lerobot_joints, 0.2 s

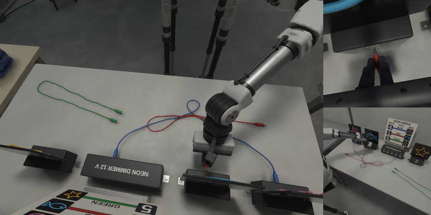R joints -58 102 109 105 -74 -52 124, 826 79 51, 44 1 -90, 2 -100 -1, 11. Torso joints 632. Base. Camera 930 -28 626, -45 -12 -89, -15 99 -5
{"j1.pos": -57.6, "j2.pos": 102.4, "j3.pos": 109.4, "j4.pos": 104.6, "j5.pos": -74.2, "j6.pos": -51.6, "j7.pos": 123.6, "grip.pos": 10, "t1.pos": 632.2, "forward.pos": 0.0, "left.pos": 0.0, "turn_left.pos": 0.0}

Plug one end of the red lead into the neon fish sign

{"j1.pos": -56.9, "j2.pos": 102.0, "j3.pos": 109.2, "j4.pos": 103.1, "j5.pos": -74.6, "j6.pos": -51.7, "j7.pos": 124.5, "grip.pos": 0, "t1.pos": 632.2, "forward.pos": 0.0, "left.pos": 0.0, "turn_left.pos": 0.0}
